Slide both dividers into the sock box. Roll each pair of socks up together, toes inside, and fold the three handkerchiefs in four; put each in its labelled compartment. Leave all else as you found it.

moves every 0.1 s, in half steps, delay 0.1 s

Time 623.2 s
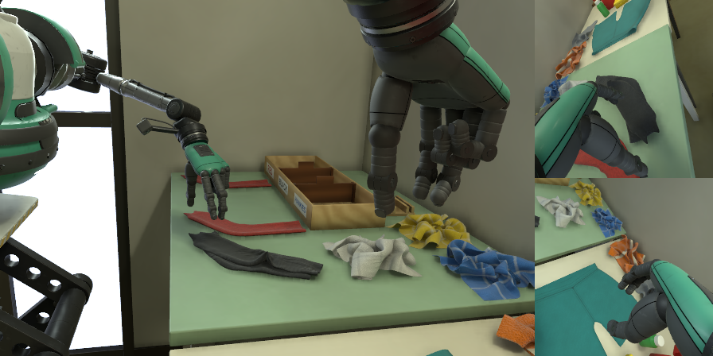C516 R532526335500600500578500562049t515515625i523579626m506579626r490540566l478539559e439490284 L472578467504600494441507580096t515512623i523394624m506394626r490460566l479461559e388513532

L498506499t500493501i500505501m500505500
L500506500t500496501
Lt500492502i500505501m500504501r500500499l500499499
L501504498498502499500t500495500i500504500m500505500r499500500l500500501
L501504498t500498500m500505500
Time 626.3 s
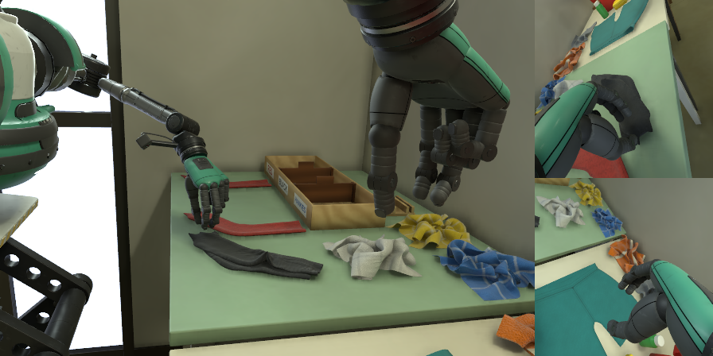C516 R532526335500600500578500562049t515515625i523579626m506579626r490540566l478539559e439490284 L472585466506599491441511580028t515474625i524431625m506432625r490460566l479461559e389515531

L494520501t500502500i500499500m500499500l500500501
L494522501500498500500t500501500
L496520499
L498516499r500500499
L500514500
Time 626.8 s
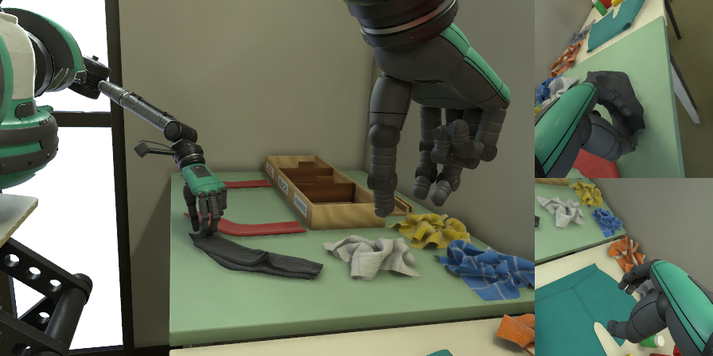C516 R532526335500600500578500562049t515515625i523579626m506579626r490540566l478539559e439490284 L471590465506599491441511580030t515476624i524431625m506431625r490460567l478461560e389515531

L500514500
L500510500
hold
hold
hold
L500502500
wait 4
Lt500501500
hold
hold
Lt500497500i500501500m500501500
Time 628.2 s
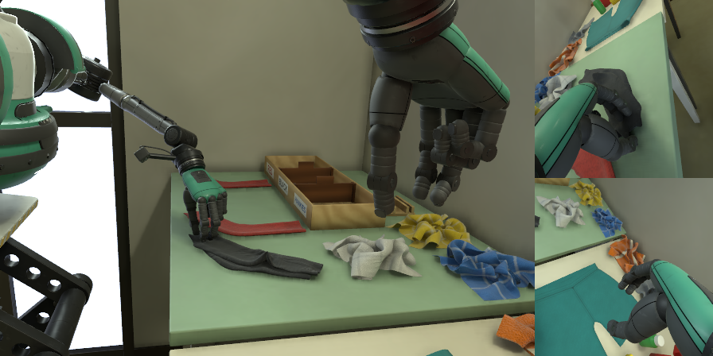C516 R532526335500600500578500562049t515515625i523579626m506579626r490540566l478539559e439490284 L471592465506599492441510580030t515476624i524431625m506431625r490460566l478461560e390517531

L501502498t501490498i499505499m500504499r500500498l501500498
L502502497t501482495i499509498m500508497r500500497
L504502495t502476492i499512497m500512496r500500497l501500497
L504500495i499510498r500500497
L504500495t501489496i499507498m500507498r500500497l501500497
L504500495t501492497i499507498m499506498r500500497
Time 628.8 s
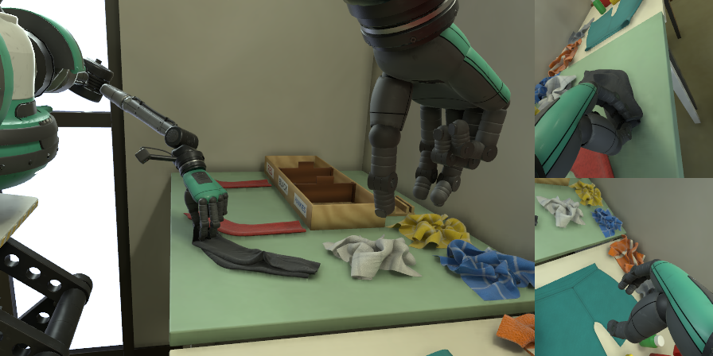C516 R532526335500600500578500562049t515515625i523579626m506579626r490540566l478539559e439490284 L472592465506599491441511580000t517455619i523441623m506441622r490460563l479461557e391517531

L504502495t501491497i499507498r500500497l500500498
L504502495502502501500t501490496i499508498m499506498r500499497l500500498
Lt501489496i499509497m500507498l500500498
L501500496r500499498l500499498
L502502494t501488495i499509497m500507498
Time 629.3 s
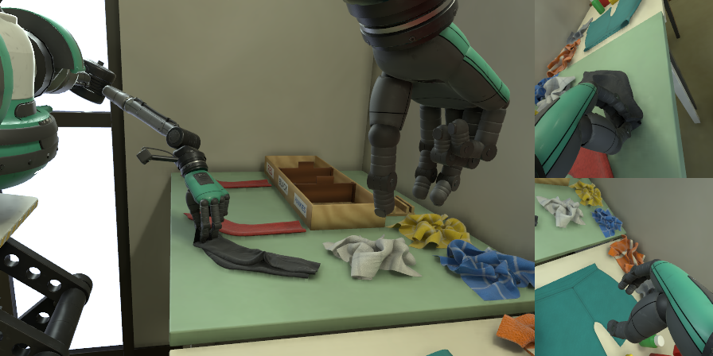C516 R532525335500600500578499562049t515515625i523579626m506579626r490540566l478539559e439490284 L472593464506600492441510580000t516455620i523442624m505443622r490459558l479461553e392518531

L503502492t501487495i499510497r499499499l500499499
L504502495m500507497l500499499
Lm500508497r500499499
Lt501486494i498511497r500499499l500499499
Lt501485494r500499499
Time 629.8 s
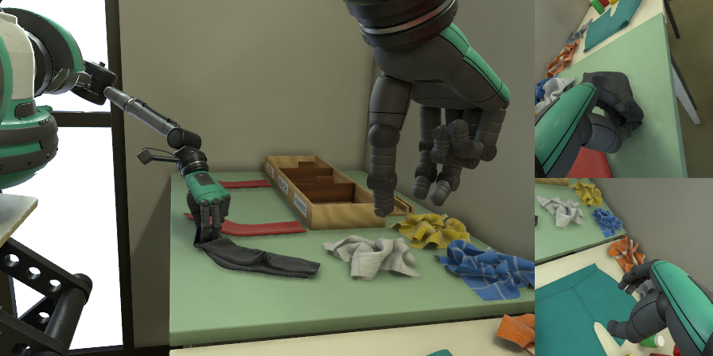C516 R532526335500600500578499562049t515515625i523579626m506579626r490540566l478539559e439490284 L473593463506600492441510580000t517456621i523442625m506445623r490458556l478459551e393519531

L500502500i498511496m499508496
Lt501484493i498511496m499509496
Lt501483493
hold
L500502500i499512496
L502498497509500504500i499513495
L504494495517500510500t501483492m500510495
L505492494521500515500
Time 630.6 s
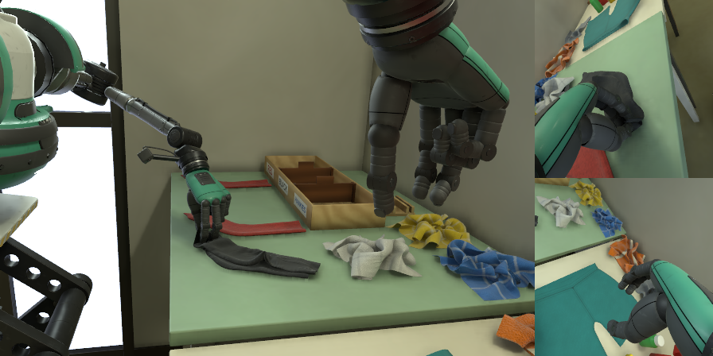C516 R532525335500600500578499562049t515515625i523579626m506579626r490540566l478539559e439490284 L473592462504600495441506581000t517456622i524443625m505446624r490457556l478458551e394519531

L506490495521498515500t501482492
L506488495521498515500
L506488495524500515500
L506490492527500517500
L508492489527500520500
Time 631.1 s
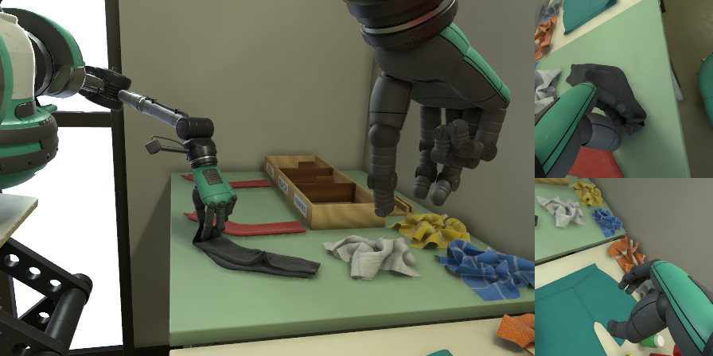C516 R532525335500600500578500562049t515515625i523579626m506579626r490540566l478539559e439490284 L474590462490599514442483579000t517456622i525443625m505446624r490457556l478458551e403523529

L511494486529500521500
L512496487531500523500
L511496486532500521500
L510494487529500521500
L510498487529502521500
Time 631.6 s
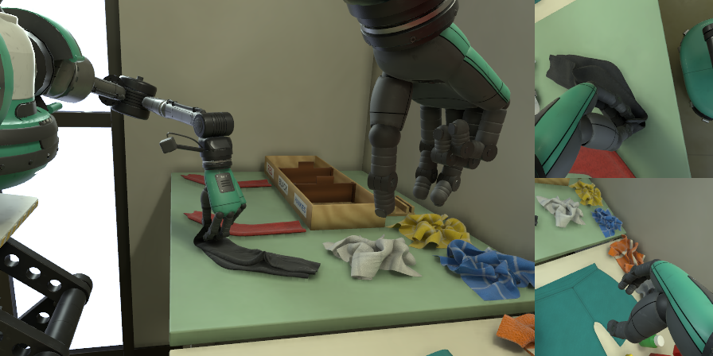C516 R532526335500600500578500562049t515515625i523579626m506579626r490540566l478539559e439490284 L476588459473588538447453571000t517456622i525443625m505446624r490457556l478458551e421527523

L510502487529502521500
L510504487529500519500
L510504487527500517500
L511504488527500517500e557498450
L508504489526500519500
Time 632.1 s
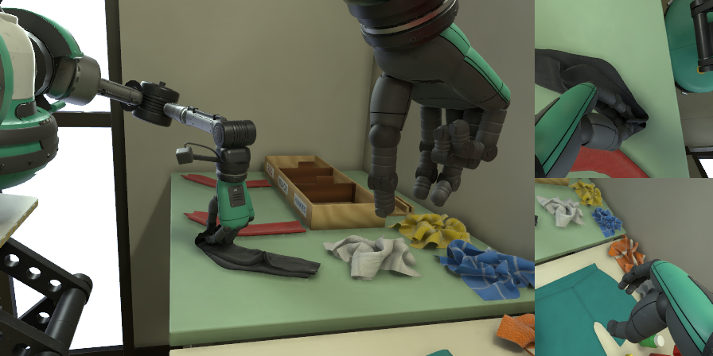C516 R532526335500600500578500562049t515515625i523579626m506579626r490540566l478539559e439490284 L478588457459571557458430557000t517456622i525443625m505446624r490457556l478458551e437529511

L506502492518500513500
hold
hold
hold
hold
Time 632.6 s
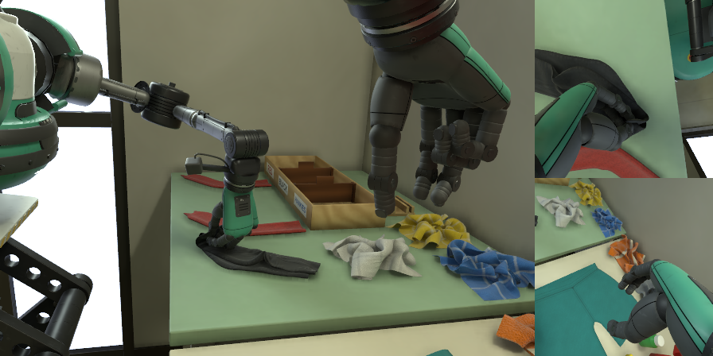C516 R532526335500600500578500562049t515515625i523579626m506579626r490540566l478539559e439490284 L479588456453561564464421549000t517456622i525443625m505446624r490457556l478458551e445529504

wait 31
Lm500509496
hold
hold
hold
hold
Li496513495
hold
Lt501481491i497513495
L502500497
L504502495
L505502494m499509495
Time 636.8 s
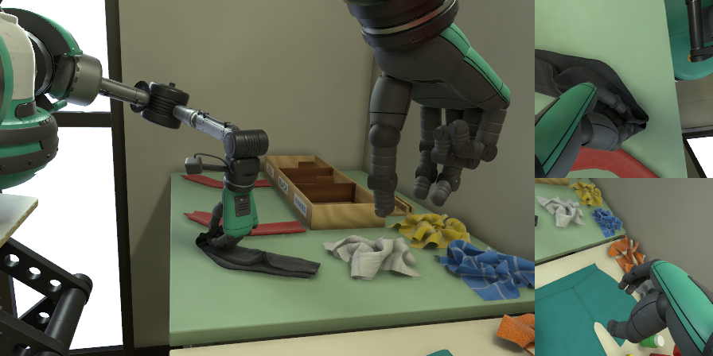C516 R532526335500600500578500562049t515515625i523579626m506579626r490540566l478539559e439490284 L479588456454562564463421550000t517456622i524443625m506446624r490457556l478458551e445529504

L503502492497500498500t501482492i497512495m499509496
L503500492490500493500t500490496i498508497m500505498r500500503l500501501
L504500495486500489500t498503500i499501499m501498500r500501504l501502506
L502500497484500488500t498509502i500498500m501494501r500502508l501502505
L502502497484500488500t498511502i500496500m501493501r500501504
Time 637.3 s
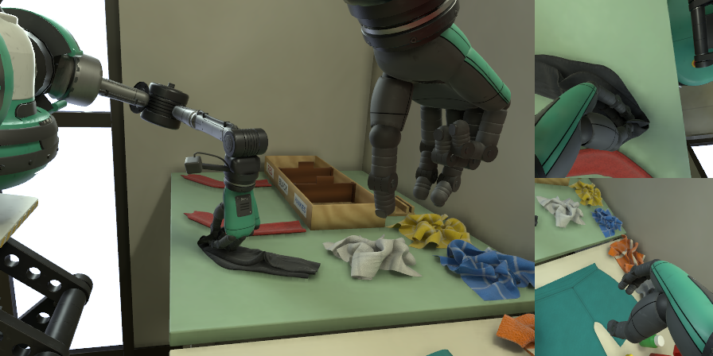C516 R532526335500600500578500562049t515515625i523579626m506579626r490540566l478539559e439490284 L480589454456567560460426554000t517457623i524443625m506446624r490458558l478460553e444530505

L504502495484500488500t499509502l500500502
L502500497482500487500i500497500m500496500r500500502
L501498498477500483500l500500502
L500498500473500480500t500502500i500498500m500495501r500500502
L497500500470500480500i500498500m500496501r500500502l500500502
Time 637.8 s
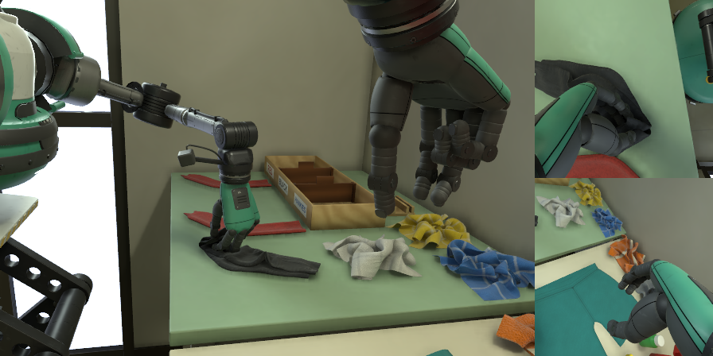C516 R532526335500600500578500562049t515515625i523579626m506579626r490540566l478539559e439490284 L481590453465580549452440564014t515468625i524439625m506439625r490459564l478460558e437530511

L498498503468500479500t500502499i500497500m500496500
L498498503469500477500m500498500r500501501l501500501
L498498503469500477500t500502500i500498500
L498500503471500479500
L496500505470500480500i500499500
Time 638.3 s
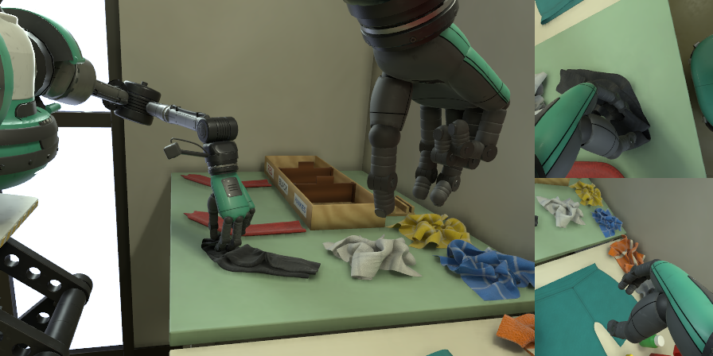C516 R532526335500600500578499562049t515515625i523579626m506579626r490540566l478539559e439490284 L482590452482595526444468576021t515471624i524436625m506434625r490460566l479460560e423530521

L496500505468500479500
L495500504468500479500t500501500i500499500m500499500
L495502506469500477500i500499500
L496502505474500481500
hold
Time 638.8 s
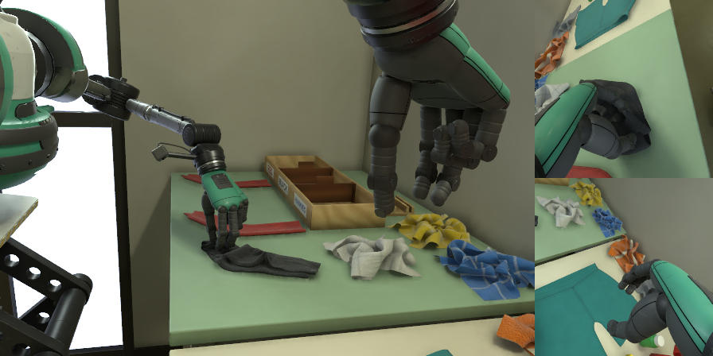C516 R532526335500600500578499562049t515515625i523579626m506579626r490540566l478539559e439490284 L481590452500600501441500581023t515472625i524434625m506434625r490460566l479460560e407528527

hold
L500500500
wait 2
Lt501500500
hold
L500502500
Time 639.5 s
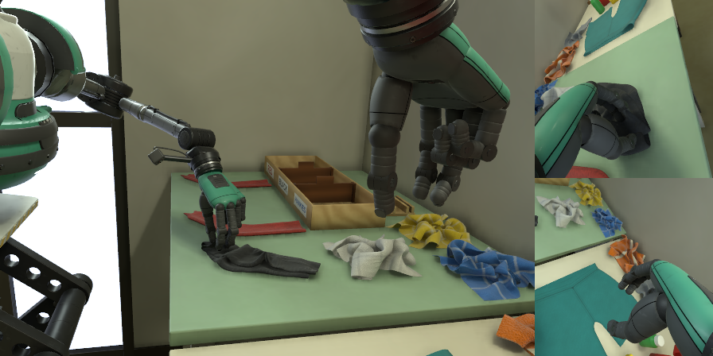C516 R532526335500600500578500562049t515515625i523579626m506579626r490540566l478539559e439490284 L481590453504600495441507581024t515473624i524434625m506433625r490460566l479460560e404527528

L500504500
L500506500
L500506500
L500506500t500501500
hold
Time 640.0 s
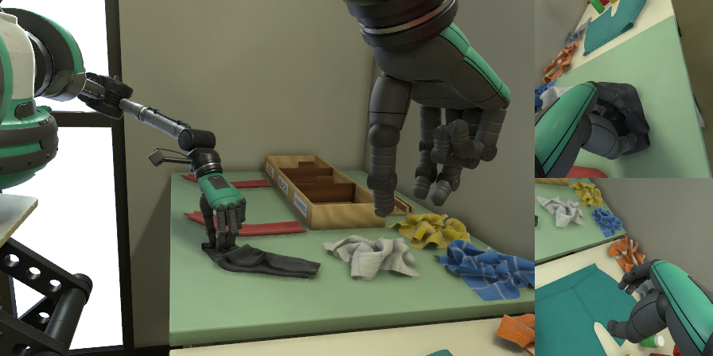C516 R532525335500600500578499562049t515515625i523579626m506579626r490540566l478539559e439490284 L481591453504600495441507581023t515472624i524434625m506433625r490460566l479460560e404527528

hold
hold
L500504500498500499500
hold
Lt499501500
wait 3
L500490500t500502501i500499500
L500474500
L500462500
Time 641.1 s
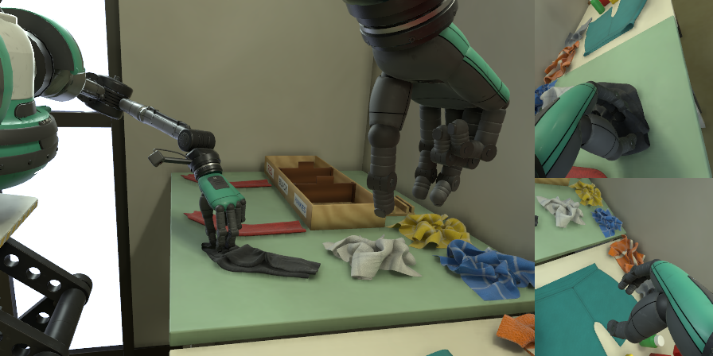C516 R532526335500600500578499562049t515515625i523579626m506579626r490540566l478539559e439490284 L481591452505600494441507581024t515473624i524434625m506433625r490460566l479460560e404527528

L499460502m500499500
L493474510497500498500t500499499
L486490519494500495500i500499500
L481500526491500496500
L481500526491500496500t500501500m500499500
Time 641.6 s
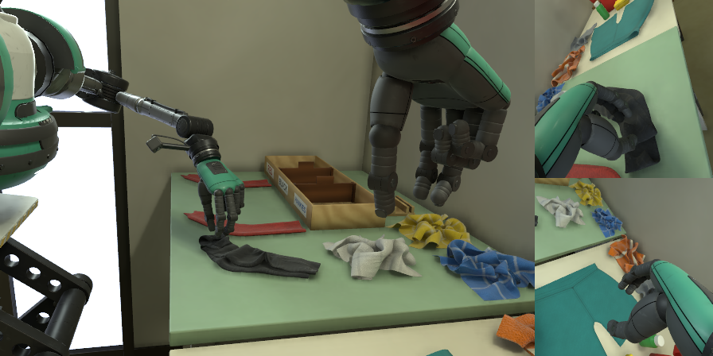C516 R532526335500600500578499562049t515515625i523579626m506579626r490540566l478539559e439490284 L480584454506599492441510580026t515474624i524433625m506433625r490460566l479460560e400524530

L481500526491500496500
L482502524492498494500
hold
L495500506
hold
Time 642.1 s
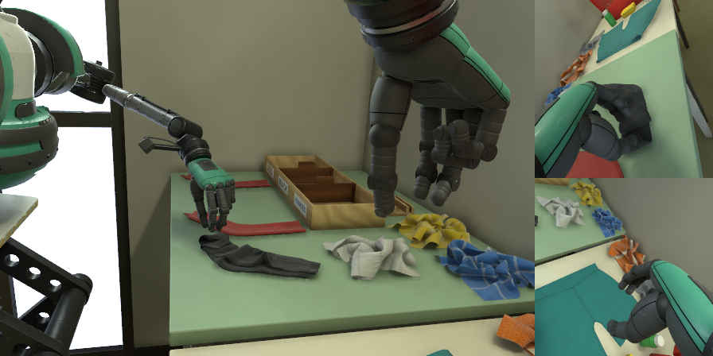C516 R532525335500600500578499562049t515515625i523579626m506579626r490540566l478539559e439490284 L476584460511598486441518579027t515474624i524432625m506432625r490460566l479460560e392518531

hold
hold
L504502491508502506500t500498500m500501500
L512506484516502512500t501494499i499503500m500503499r500500499l500500499
L517508480521502515500t500499500i500501500m500501500r500499500l500501500
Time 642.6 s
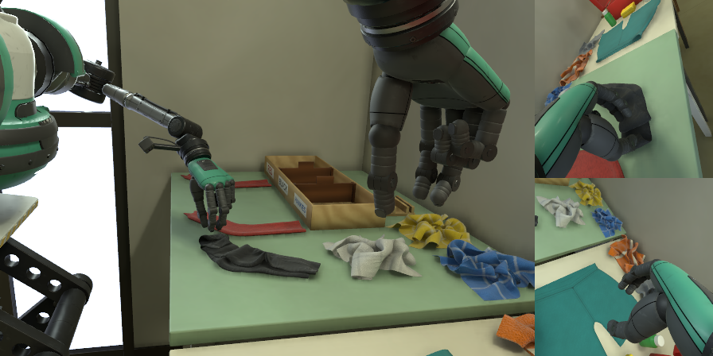C516 R532525335500600500578499562049t515515625i523579626m506579626r490540566l478539559e439490284 L476584459509599487441516579027t515474624i524432625m506432625r490460566l479460560e392519531

L516508482519500514500t500495499i500503499m500503499r500500499
L508512489513500510500t500501500i500501500m500501500r500500501
L502516497t500498500i500501500r499500500
L499522502t501492498i499504499m500504499r500499498l500499498
L500520500t500501501i500500501m500501501r500499500l500499500
